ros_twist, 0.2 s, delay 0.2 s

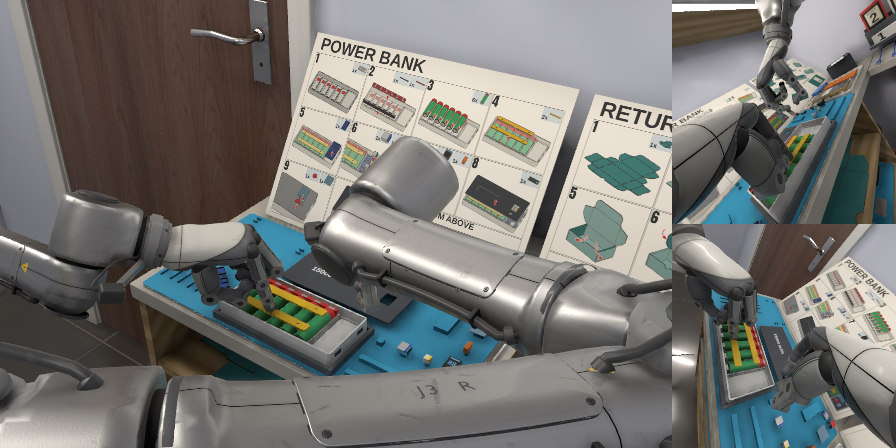R 608 -93 82, 1 0 -100, 67 74 0, 1, tips 18 38 122, 19 64 124, 7 46 80, -11 43 71. L 557 20 45, 37 -33 -87, -65 58 -50, 0, tips 22 -47 87, 19 -51 134, 6 -47 80, -11 -43 72. Base. Camera 65 -489 604, 66 53 -53, 63 -78 0

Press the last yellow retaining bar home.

right_twist: {linear: {x: -0.002, y: 0.002, z: 0.000}, angular: {x: 0.00, y: 0.00, z: 0.00}}
right_gripper: {position: 0.001}
right_thumb: {thumb_x: 0.000, thumb_y: 0.000, thumb_z: 0.000}
right_index: {index_x: 0.000, index_y: 0.000, index_z: 0.000}
right_middle: {middle_x: 0.000, middle_y: 0.000, middle_z: 0.000}
right_ring: {ring_x: 0.000, ring_y: 0.000, ring_z: 0.000}
left_twist: {linear: {x: -0.004, y: 0.004, z: -0.025}, angular: {x: -0.01, y: -0.01, z: 0.00}}
left_gripper: {position: 0.000}
left_thumb: {thumb_x: 0.000, thumb_y: 0.000, thumb_z: 0.000}
left_index: {index_x: 0.000, index_y: 0.000, index_z: 0.000}
left_middle: {middle_x: 0.000, middle_y: 0.000, middle_z: 0.000}
left_ring: {ring_x: 0.000, ring_y: 0.000, ring_z: 0.000}
cmd_vel: {linear: {x: 0.000, y: 0.000}, angular: {z: 0.00}}
